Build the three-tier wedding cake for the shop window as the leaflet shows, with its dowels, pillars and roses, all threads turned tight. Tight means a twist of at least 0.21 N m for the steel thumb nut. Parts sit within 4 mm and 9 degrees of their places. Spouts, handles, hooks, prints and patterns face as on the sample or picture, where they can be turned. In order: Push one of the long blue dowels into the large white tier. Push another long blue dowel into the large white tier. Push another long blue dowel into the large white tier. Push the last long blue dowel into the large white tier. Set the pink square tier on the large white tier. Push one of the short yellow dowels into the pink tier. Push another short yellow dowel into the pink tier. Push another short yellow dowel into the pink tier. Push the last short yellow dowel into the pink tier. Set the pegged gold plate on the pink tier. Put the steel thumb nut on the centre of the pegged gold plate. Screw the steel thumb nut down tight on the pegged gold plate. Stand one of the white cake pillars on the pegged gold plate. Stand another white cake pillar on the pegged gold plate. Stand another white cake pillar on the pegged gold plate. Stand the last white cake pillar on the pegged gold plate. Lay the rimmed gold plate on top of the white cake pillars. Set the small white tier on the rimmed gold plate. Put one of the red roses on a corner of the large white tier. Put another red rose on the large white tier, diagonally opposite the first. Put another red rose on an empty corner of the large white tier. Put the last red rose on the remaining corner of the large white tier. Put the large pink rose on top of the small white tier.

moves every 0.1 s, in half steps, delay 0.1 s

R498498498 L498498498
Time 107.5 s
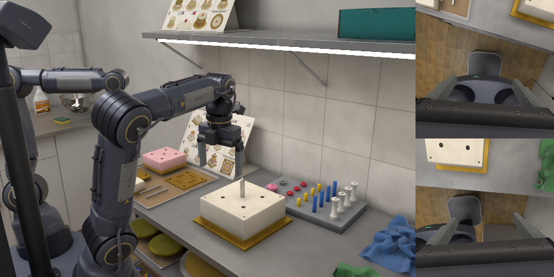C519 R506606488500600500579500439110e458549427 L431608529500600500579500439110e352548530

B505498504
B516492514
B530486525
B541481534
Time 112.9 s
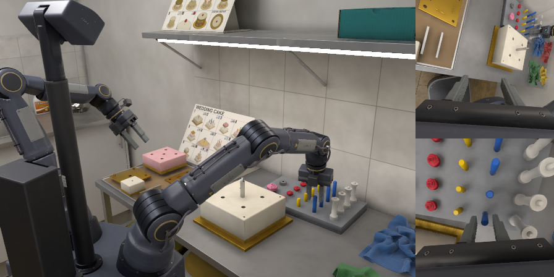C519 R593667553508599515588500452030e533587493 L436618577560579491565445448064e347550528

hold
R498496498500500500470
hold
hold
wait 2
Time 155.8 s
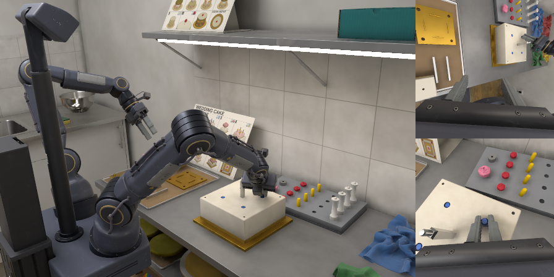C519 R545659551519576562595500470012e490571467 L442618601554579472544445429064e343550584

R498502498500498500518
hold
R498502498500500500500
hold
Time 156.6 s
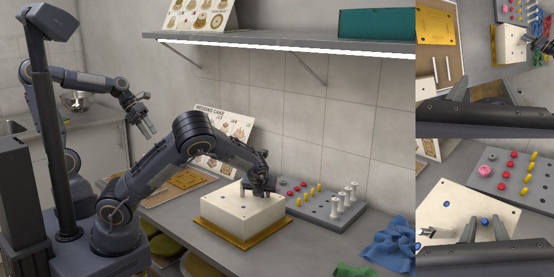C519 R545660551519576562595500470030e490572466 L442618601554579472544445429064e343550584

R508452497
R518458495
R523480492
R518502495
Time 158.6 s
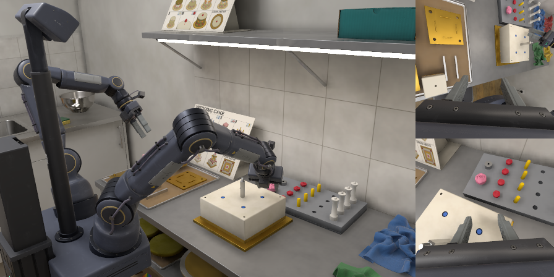C519 R549651557517577561595504469064e490570472 L434620613554579472544445429064e342550584

R455462588497504510500 L474540598
R449474588497504510500 L480540596
R443480587499504512500 L484540598
R439486585499504512500e502498552 L486542597
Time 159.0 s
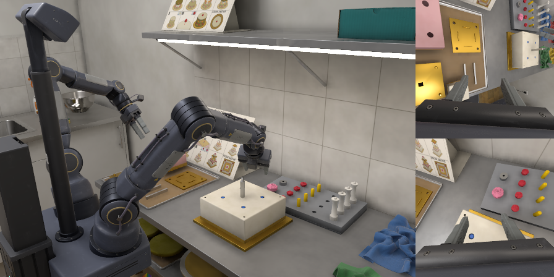C519 R539645577512580559593511466064e489566484 L429629634554579471544444429064e355550593

R437490585497504512500 L487544595
R435492585497504512500 L491544595
R433494586499504514500 L494546599
R432498584499504514500 L496546599
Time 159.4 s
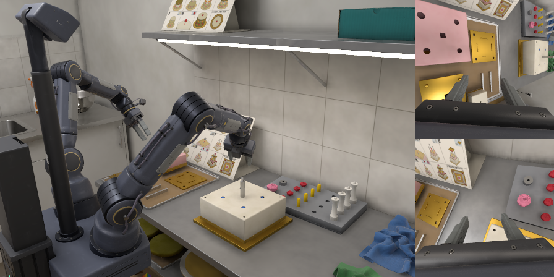C519 R525643596506582557591519462064e489566497 L427639656554579471544444429064e367557608

R432500582499504514500 L500546596
R432500578499506514500 L503544592
R430500578499506516500 L509546592
R430502580499504514500 L517546585
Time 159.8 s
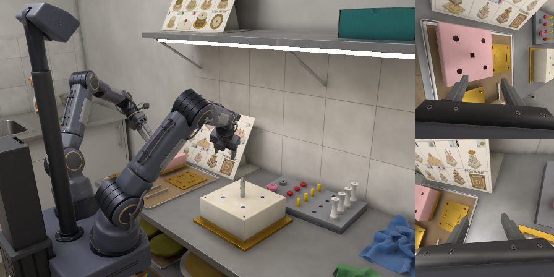C519 R510644614499583556586529459064e487568511 L428649677554579471544444429064e377571625

R430504578499504514500 L519536565
R426504578499504514500 L519524543
R430504574499506514500 L511510517
R428506574501506514500
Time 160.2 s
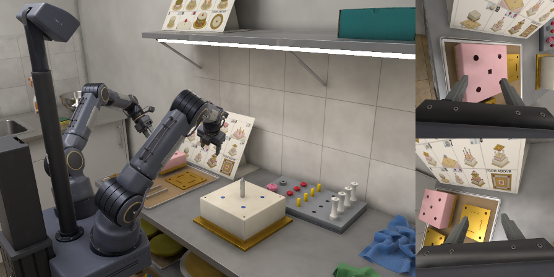C519 R493645633491583555580538454064e483571526 L432655688554579472544444429064e381582633

R426508574501504514500 L502496498
R426510574501504514500
R425510572501504514500
R423512572501504514500 L500498496
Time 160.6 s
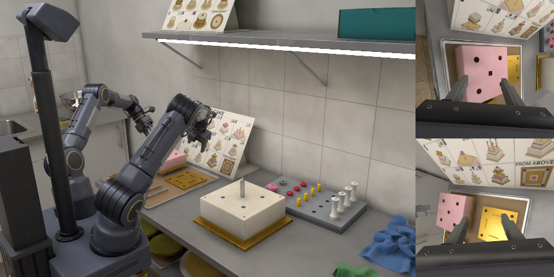C519 R478647648485582555575546452064e477578541 L432655688554579472544445429064e381582633

R423512568501504512500
R419516567501504512500 L500498496
R418518559503504510500
R420520549503504510500
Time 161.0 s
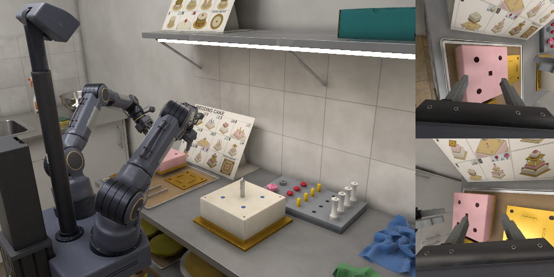C519 R459652665479580556569553450064e468586554 L432655688554579472544445429064e381581633

R434518527503502508500
R452516506502502506500
R478506496
hold
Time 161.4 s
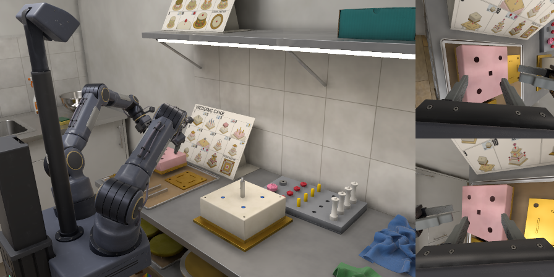C519 R450655667477579557566556450064e464588557 L432655688554579472544445429064e381581633

hold
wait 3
L502496496
R502498496
hold
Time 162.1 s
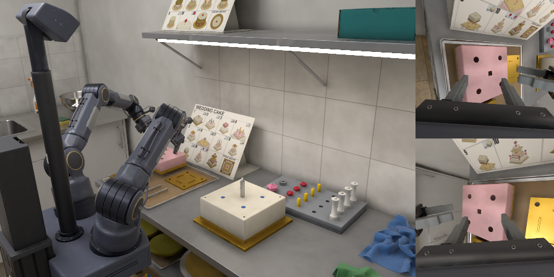C519 R451655667477579557566556450064e464588557 L432655688554579472544445429064e381581632

R500498496
hold
R500500496 L500500496
R498514496 L498514496
R498532496 L496532496
R498550498 L496548496
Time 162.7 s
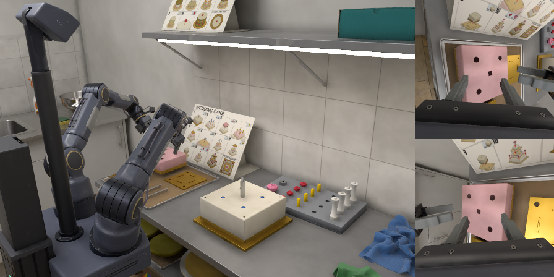C519 R450657667477579557566556450064e464590558 L432657687554579472544445429064e381583633

R500554498 L498552496
R498542498500498500500 L500542494500498500500
R496526500 L503524492
R494508502 L505508492
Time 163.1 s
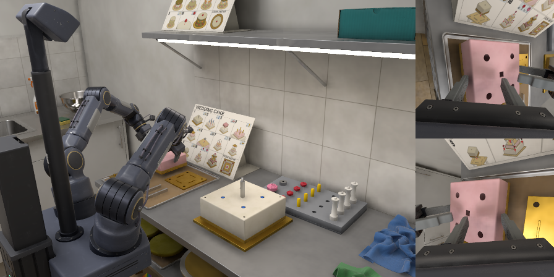C519 R450667667476579556567555450064e465594560 L432667687555579472545444430064e381586635

R492502505 L507502489
R492498505 L507498489
R490498505 L509498489
L509498489
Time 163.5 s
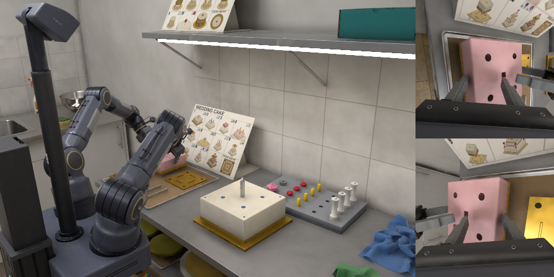C519 R450668668477580556567555449065e464595561 L432668686554580473545445430065e382585635

R490498503502500502500
hold
hold
R490480503 L509480487
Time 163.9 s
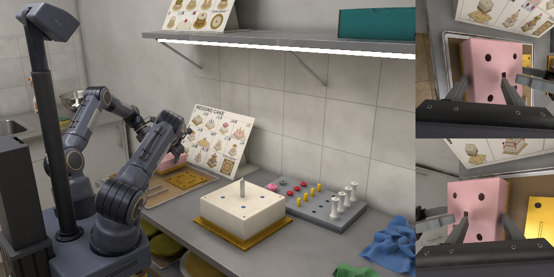C519 R450668668478580556567554449065e464595561 L432668687554580474546446429065e382585635

R490462503 L509462487e507490491
R496450494 L513452481
R503450484e519478480 L522454470
R517454465 L534456449
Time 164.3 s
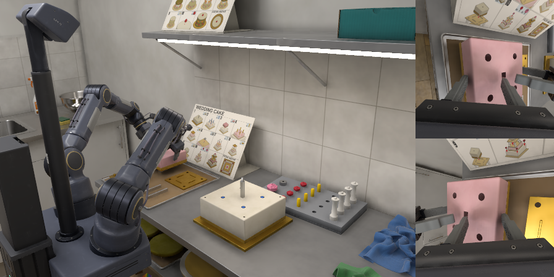C519 R450662667478580556567554449065e465590558 L433661685554580474546446429065e382580631

R530454447 L549456432
R535456437 L554458421
R537460433 L556460419
R537462433 L556462417
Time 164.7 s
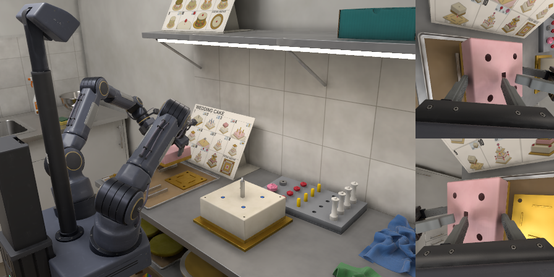C519 R459653655478580556567554449065e473580546 L441653673554580474546446429065e382570622

R535464435 L554466420
R535466435 L554468420
R537468433 L556468417
R539468433 L556468417
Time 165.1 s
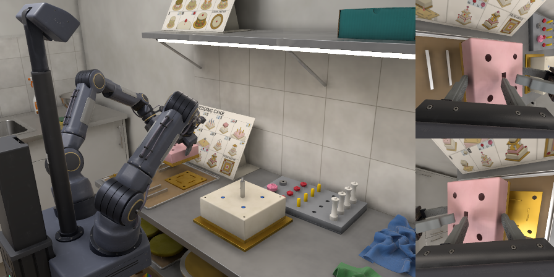C519 R470646638478580556567554449065e479572532 L452646657554580474546446429065e382563614

R539468431 L558466417
R537468433 L556468417
R537468433 L554468418e511482467
R539470433 L553470416
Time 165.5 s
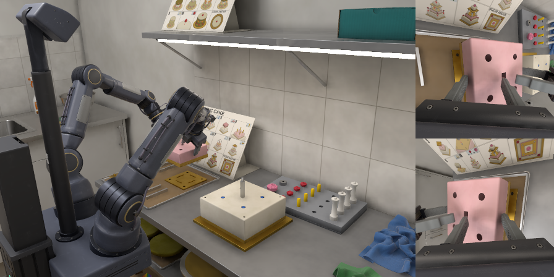C519 R479641625478580556567554449065e483567517 L461641643554580474546446429065e383558606

R539472433 L556472417
R539472433 L556472417
R537472433 L554472418
R537474433 L554472418
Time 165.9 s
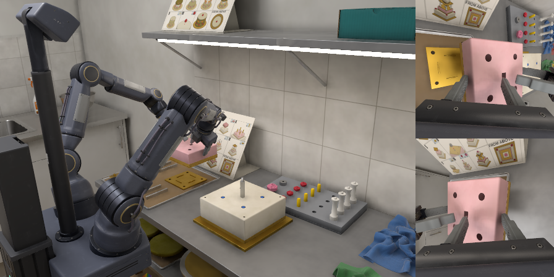C519 R489636609478580556567554449065e484563502 L472636628554580474546446429065e384555600

R537474433 L554472418
R537474435 L554472418
R537474435 L554474418
R539474433 L554474418
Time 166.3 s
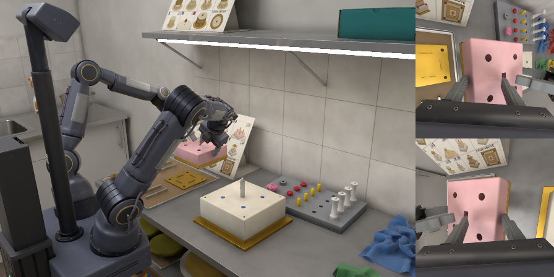C519 R501630592478580556567554449065e483561490 L484630611554580474546446429065e387553594

R537476435 L552474418
R537478435 L554474418
R539478433 L553476416
R537478435 L552476418e535502465
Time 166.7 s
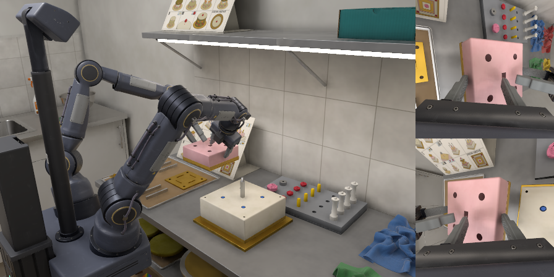C519 R510626578478580556567554449065e480559482 L493626597553580474546446429065e392552588

R537480435 L552478418
R539480433 L554478418498502496500
R539482433 L553480416
R539484433 L554482418
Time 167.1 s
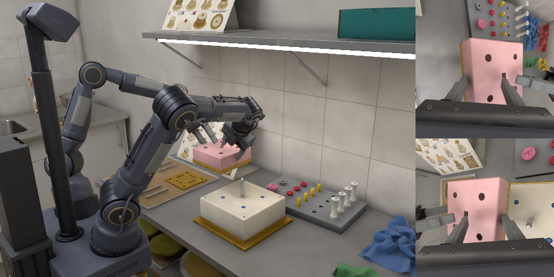C519 R520623563478580556567554449065e478559476 L503623582553580474546446429065e399553580

R539486433 L554484418
R539492435 L552490418
R537498437 L550496420
R524508454e515514485 L539506437
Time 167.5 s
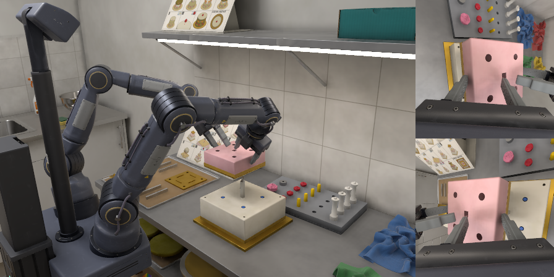C519 R531621547478580556566554449065e479560473 L514621566553580474546446429065e408556572

R512516473 L527512456
R499510492 L512506475
L505498486
R489498507
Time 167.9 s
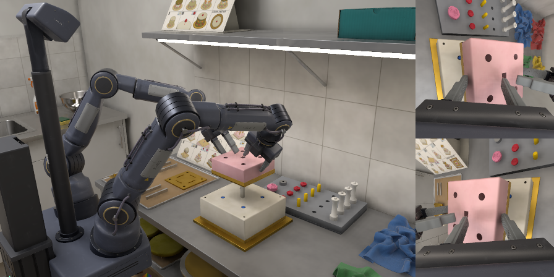C519 R535624541478580556566554449065e480561471 L518624560553580474546446429065e411558570

hold
R489500507 L503496490
R487510509 L501504492
R485520509504498504500 L499516492498500498500
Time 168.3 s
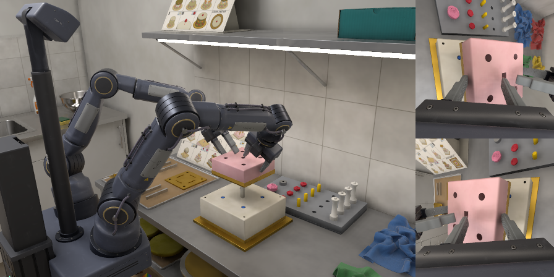C519 R535625541478580556567554448065e480562471 L518625559553580474546446429065e411558570

R487524509 L499520492
R489524509 L501522492
R489532509 L501530492
R489542509 L501540492
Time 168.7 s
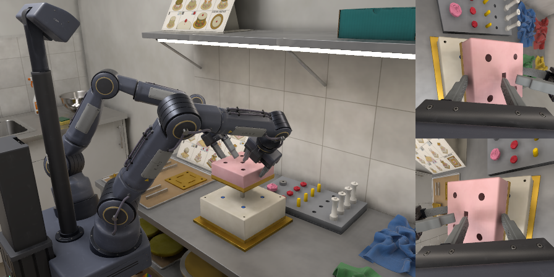C519 R535630541478580556566555449065e482563471 L518630560553581474546447429065e412559570

R489548509 L501546490
R489552507 L501550490
R489548507 L503544492
R487544509 L501540492
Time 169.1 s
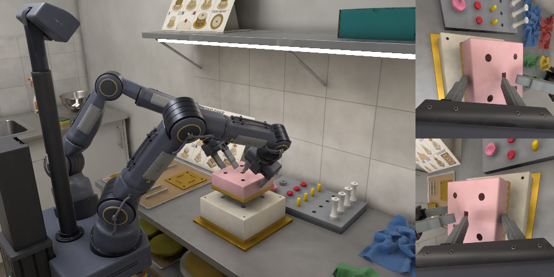C519 R535641541478580556566555449065e485565471 L518641560553581474546447429065e416562572

R489532509 L501528492
R489520507 L501518490
R489508507 L503508490e508506499
Le506504498
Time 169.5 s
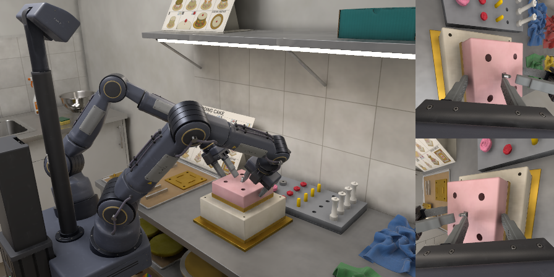C519 R535647541478580556566555449065e487567471 L518647560553581474547447429065e417563572

hold
hold
R494500504502498504465 L498496496
R498498498 L494496500
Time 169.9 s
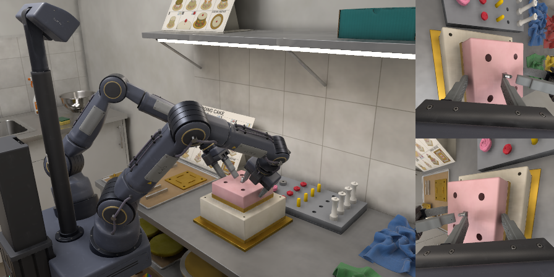C519 R535647541477579556566555449064e487567471 L518647560553581474546447429064e417563572

R502498494 L490494505
R505494490 L489492509
R502478494 L491478507
R494462502 L494462504
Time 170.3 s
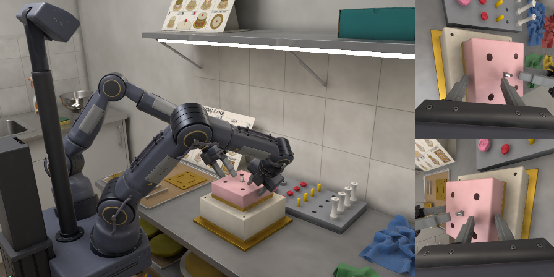C519 R537645539476579557566556450031e488568471 L516644561554580473545446430064e415561574

R492446505 L494446502
R494438504 L494440502
R496444502 L489450513502498500500
R498458500 L480468526504496502500
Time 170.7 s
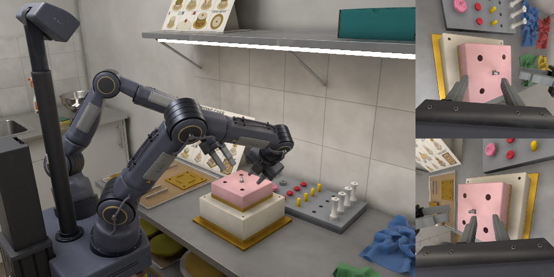C519 R536635540476579557566556450030e484564471 L515634562554580474546446429064e411558573

R498476500 L462484553504492506500
L444496579509488507500
L435504591511486509500
L435508589511484511500
